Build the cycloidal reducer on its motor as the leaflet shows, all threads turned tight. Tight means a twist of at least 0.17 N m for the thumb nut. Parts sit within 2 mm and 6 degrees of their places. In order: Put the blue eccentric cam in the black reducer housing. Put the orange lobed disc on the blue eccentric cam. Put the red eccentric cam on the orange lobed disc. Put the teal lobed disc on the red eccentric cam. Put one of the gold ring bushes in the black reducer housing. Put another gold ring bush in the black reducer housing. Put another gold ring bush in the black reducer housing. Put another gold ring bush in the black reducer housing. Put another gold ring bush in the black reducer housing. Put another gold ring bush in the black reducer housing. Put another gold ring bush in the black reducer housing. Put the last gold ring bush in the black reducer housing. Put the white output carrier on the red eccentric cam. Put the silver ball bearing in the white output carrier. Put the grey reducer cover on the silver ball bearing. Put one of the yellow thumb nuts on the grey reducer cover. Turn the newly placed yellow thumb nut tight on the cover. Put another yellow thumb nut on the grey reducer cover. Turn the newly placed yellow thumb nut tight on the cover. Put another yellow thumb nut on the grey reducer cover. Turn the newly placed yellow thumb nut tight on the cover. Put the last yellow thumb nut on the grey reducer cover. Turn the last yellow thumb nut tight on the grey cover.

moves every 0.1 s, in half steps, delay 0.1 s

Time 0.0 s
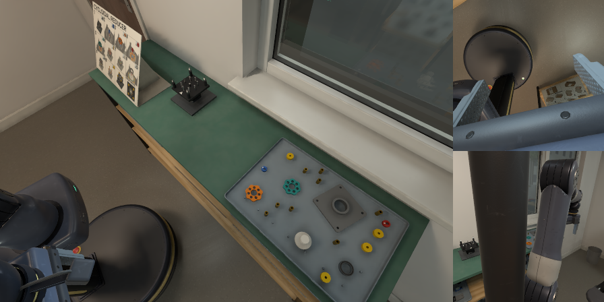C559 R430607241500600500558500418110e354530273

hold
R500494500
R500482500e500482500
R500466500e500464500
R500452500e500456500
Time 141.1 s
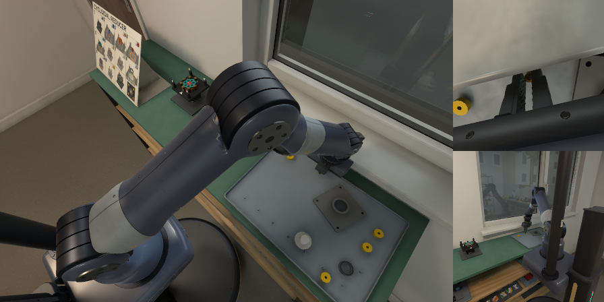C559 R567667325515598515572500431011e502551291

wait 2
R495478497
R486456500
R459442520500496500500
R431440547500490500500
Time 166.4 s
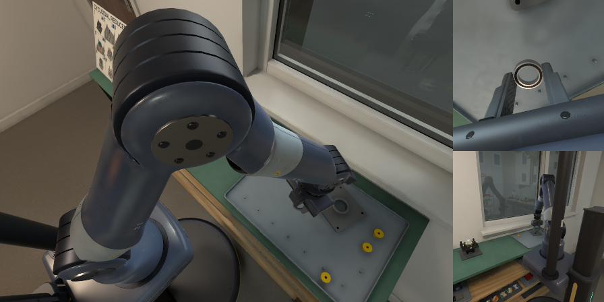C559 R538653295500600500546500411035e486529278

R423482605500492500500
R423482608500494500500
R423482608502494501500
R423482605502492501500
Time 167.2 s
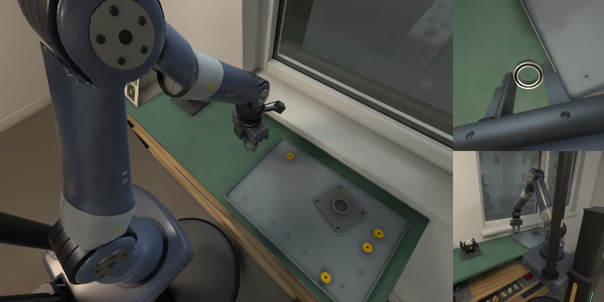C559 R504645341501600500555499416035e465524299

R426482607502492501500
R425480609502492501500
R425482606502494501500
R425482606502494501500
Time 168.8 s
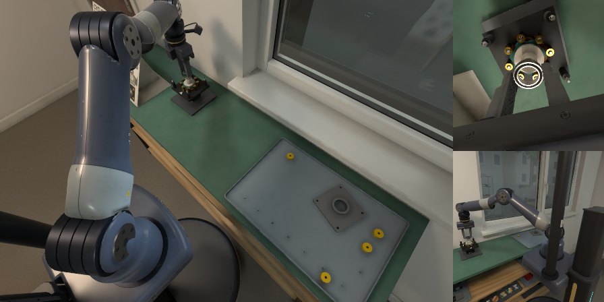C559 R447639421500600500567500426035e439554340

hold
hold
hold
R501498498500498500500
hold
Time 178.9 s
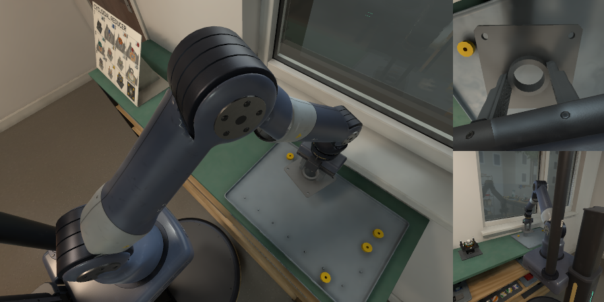C559 R550654319500600500572500430048e494540289

R405478592500492500500
R406478593502492501500
R408478592502494501500
R405480592502492501500
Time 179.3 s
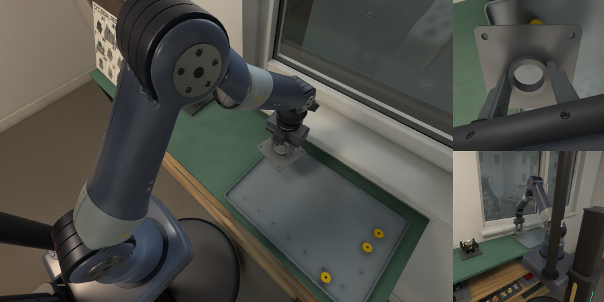C559 R530649339500600500576500435048e482534299

R405480592502492501500
R406480591500492500500
R409478590500492500500
R408478592502492501500
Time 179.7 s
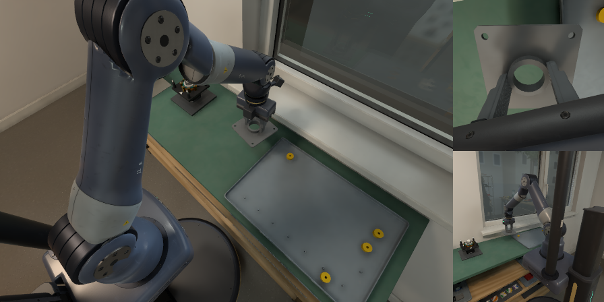C559 R509645359501600499580499439048e470531307

R409478590502492501500
R408478592502492501500
R406478591502492501500
R407480589500492500500
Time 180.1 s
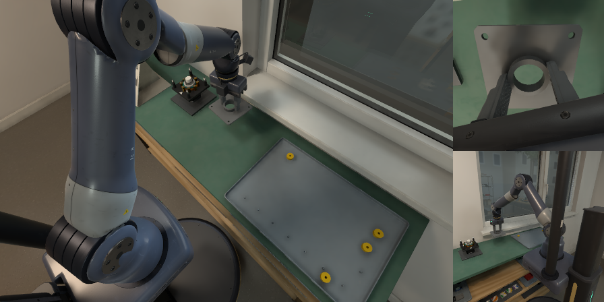C559 R489641380501600500583500444048e459533316

R408478592500494500500
R409478590502494501500
R410480588502492501500
R409482590502492501500
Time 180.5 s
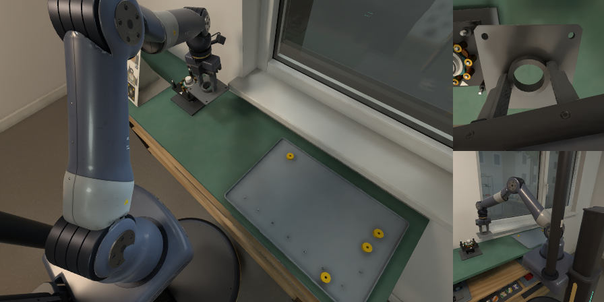C559 R468637400501600500586499449048e450538325

R410486588502494501500
R423498573502496501500
R443510555
R470516530500498500500
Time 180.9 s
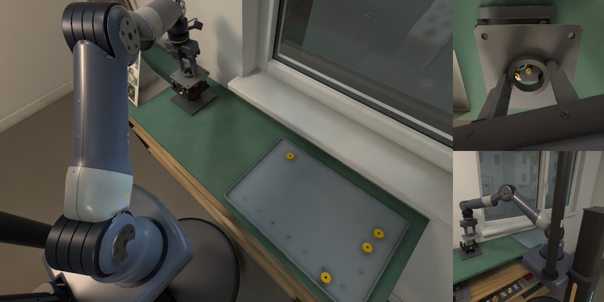C559 R450636418500600500588500452048e441549336

R489518509
R498514499
R499510497502500501500
hold
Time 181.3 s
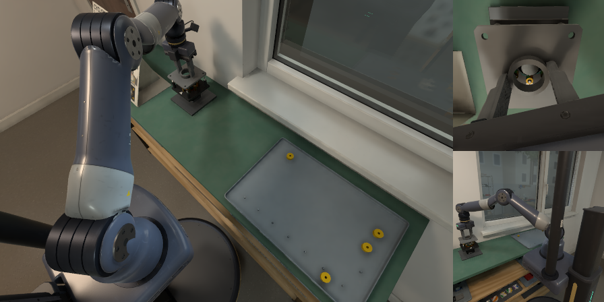C559 R447639421500600500588500453048e439555340

hold
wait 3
R503498495
hold
hold
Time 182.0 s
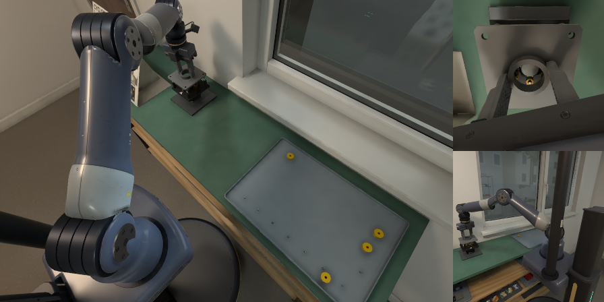C559 R448640421500600500588500453048e439555340

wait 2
R501500498
R501508498
R501516498
R499518497
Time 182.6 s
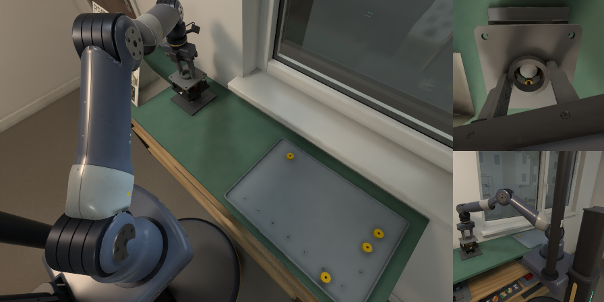C559 R448641421500600500588500453048e440555340

R499516497
R499514497
R499510497
R501506498
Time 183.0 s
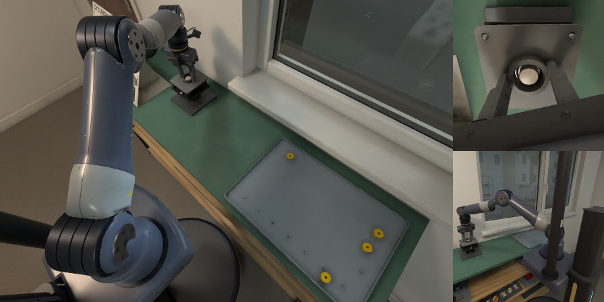C559 R448645421500600500588500453048e440557341

hold
hold
R499498497500500500510
R499498497500500500509
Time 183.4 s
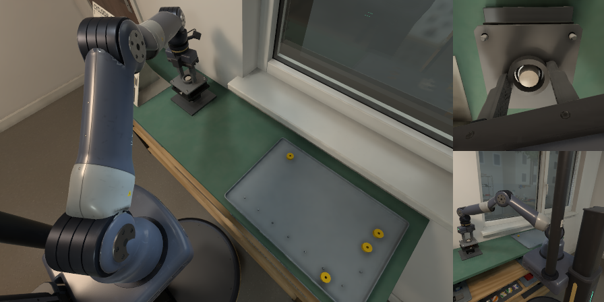C559 R448646421500600500588500453048e440557341

hold
hold
R501494498
R502478497
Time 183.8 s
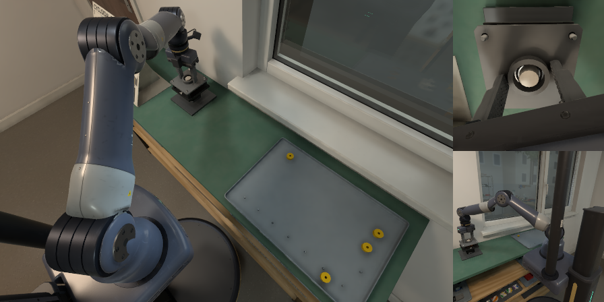C559 R448646421500600500588500453057e440557341

R507462490500500500478
R528456466
R555458441
R577476420500498500500
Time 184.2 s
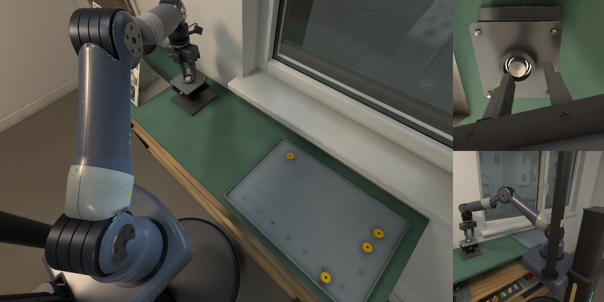C559 R452639416500600500588500453035e441552338

R590496409500496500500
R592506405500494500500
R592510405500494500500
R592512405500494500500
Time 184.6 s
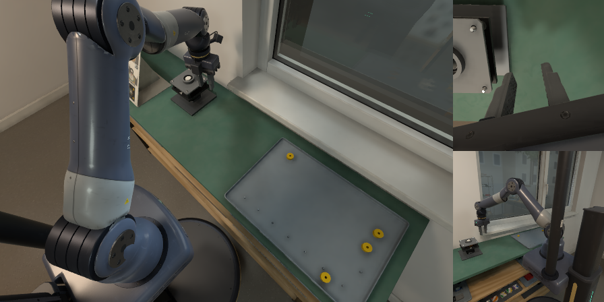C559 R472638397500600500590500456035e449539327

R592510405498494499500
R593510404498494499500
R592512405500494500500
R592512405500494500500
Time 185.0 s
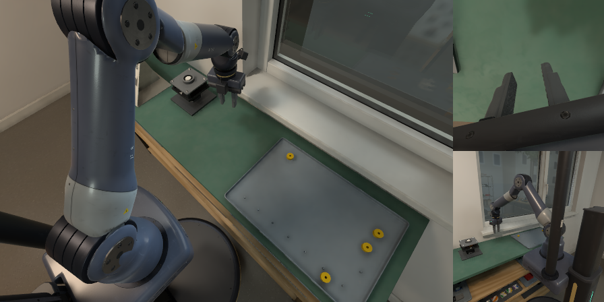C559 R492641377500600500592500460035e459533317

R592512405498496499500
R592510405499496497500
R592512405500494500500
R592512405500494500500
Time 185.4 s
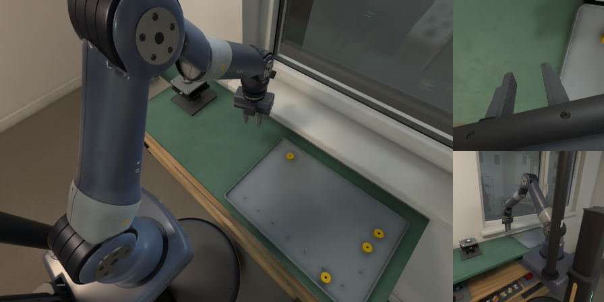C559 R512644357500600500593500463035e469531307

R594512407498494499500
R591510407498494499500
R592512405498494499500
R592512405
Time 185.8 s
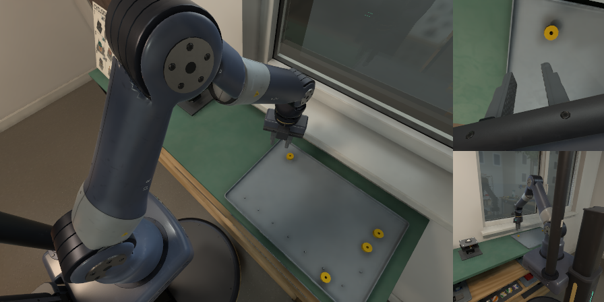C559 R533647336499600500595501468035e480532299

R594512407501496498500
R591512407501494498500
R591512407498494499500
R591512407498494499500
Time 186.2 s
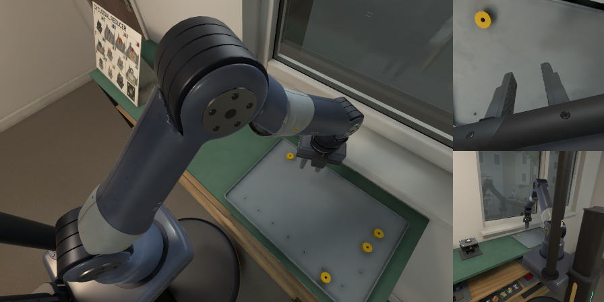C559 R553650316500600501596501472035e491537289

R591512407498494499500
R591510407498494499500
R592512408501496498500
R592514408501496498500
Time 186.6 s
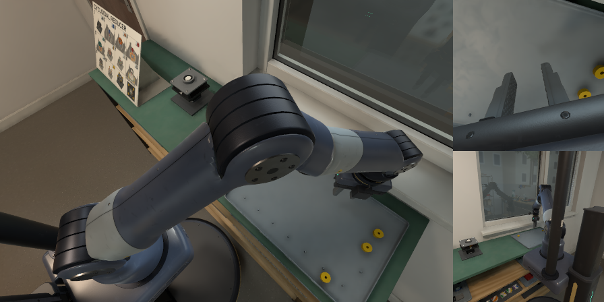C559 R574652296500600500597500476035e503546280

R588516410498496499500
R578524418498496499500
R563530434
R540530460
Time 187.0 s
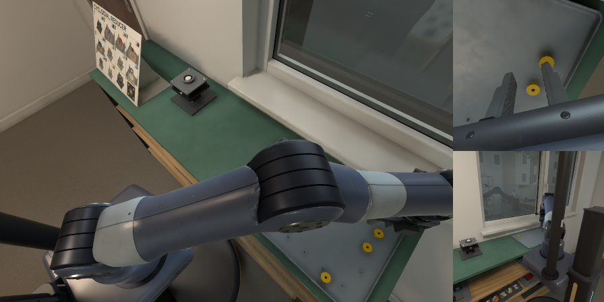C559 R592657277499600500598501479035e514562270

R516524484
R502514497
hold
hold
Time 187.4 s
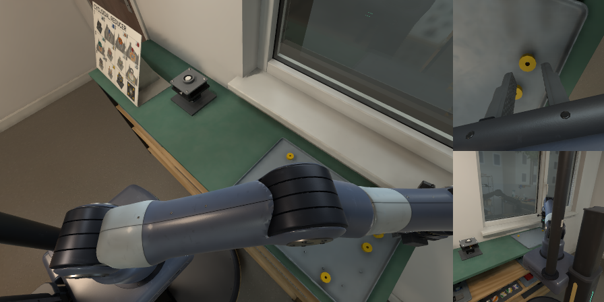C559 R596662273500600500598500479035e518571267

hold
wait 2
R496498502
hold
hold
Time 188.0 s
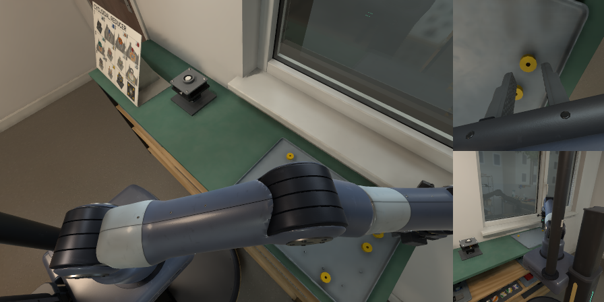C559 R596662274500600500598500479035e517571267

R497498501
hold
R497500501
R500518500
R500536500500498500500
R500536500
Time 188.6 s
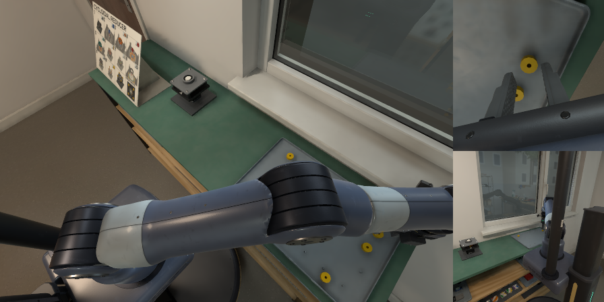C559 R596664274500600500598500479035e518572267

R499524502
R497514501
R498510499
R498506499
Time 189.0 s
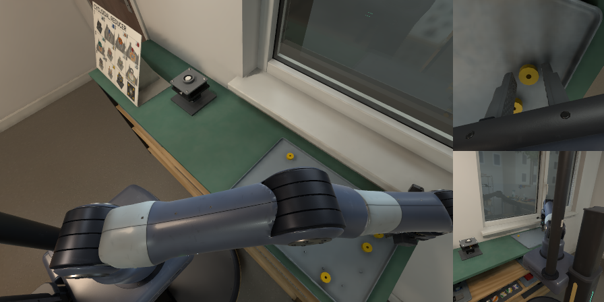C559 R596670274500600500598500480035e519576268

hold
hold
R498498499500500500465
hold
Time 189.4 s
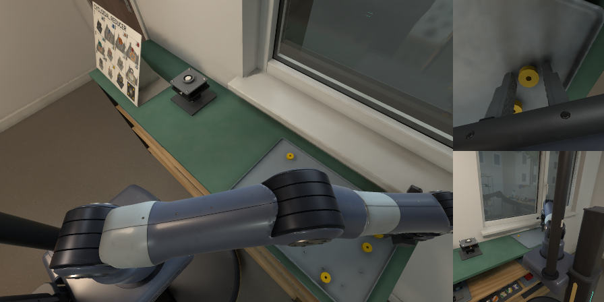C559 R596671274500600500598500480035e519577268

hold
hold
hold
hold
R496476502
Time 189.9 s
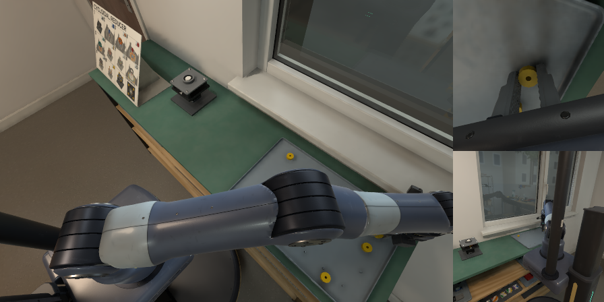C559 R596671274500600500598500480023e519577268

R487452508
R460438533500490500500
R430440559500476500500
R411450577500460500500
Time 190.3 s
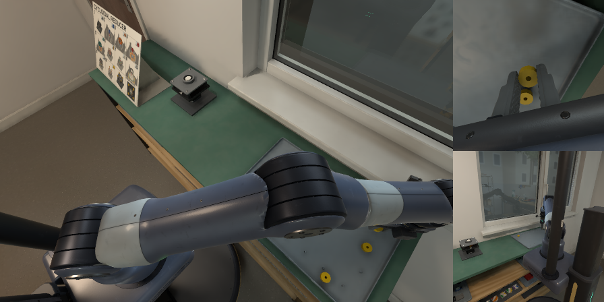C559 R591662279500600500599500485023e516568269

R401464584500446500500
R399474586500440500500
R399476586501438503500
R398476585501438503500
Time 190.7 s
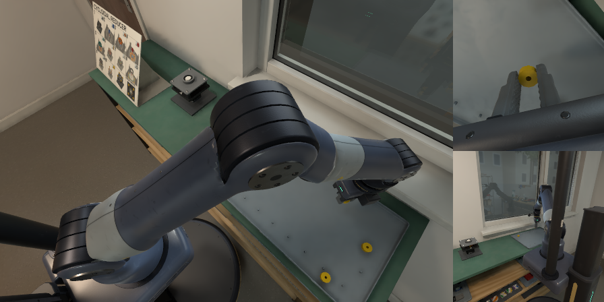C559 R570654297501600500597499525023e504547278

R398476585500438500500
R399476586500440500500
R398476588501438503500
R402478586501438503500
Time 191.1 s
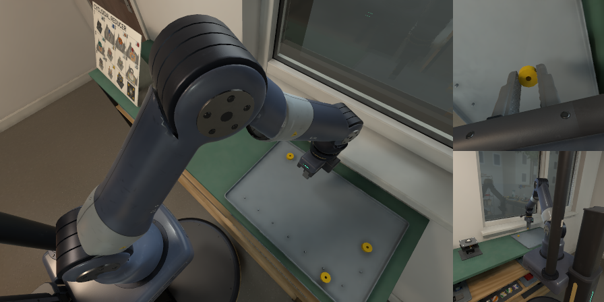C559 R548649317501600500575500566023e491536287

R402478586502438501500
R401476584500440500500
R399476586500438500500
R398476588502438501500
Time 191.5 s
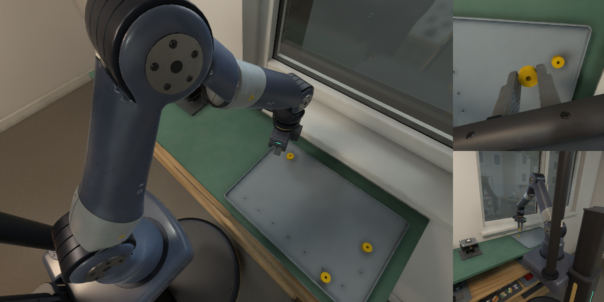C559 R526644336501600499536500593023e478529295

R402478586501440503500
R401476587502440501500
R402476586502440501500
R399476586500438500500
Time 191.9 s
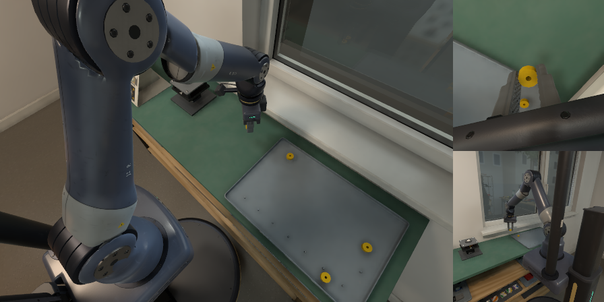C559 R504639355501600500491500600023e466526302

R402478586500438500500
R402478586501438503500
R402476586501440503500
R402476586502440501500
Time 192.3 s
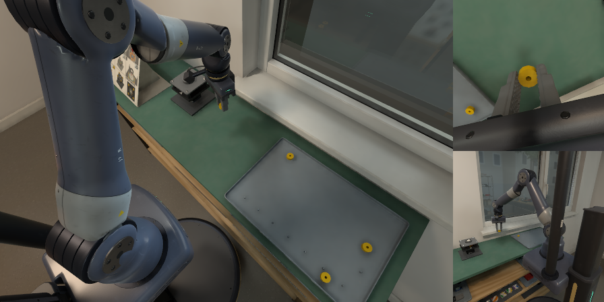C559 R482635374500600500446501584023e455526310

R402478586500440500500
R402478586500442500500
R403482584502446501500
R413494574502462501500
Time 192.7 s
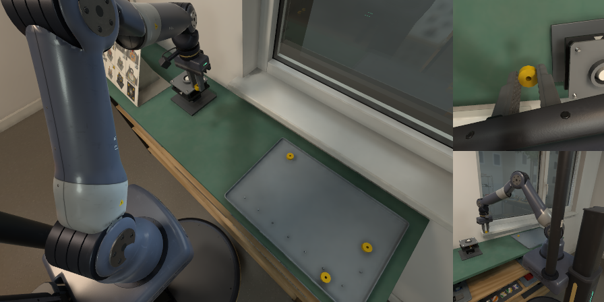C559 R460630393501600500415501553023e445530318

R431506557502480501500
R460514533502492501500
R485518511
R496518502
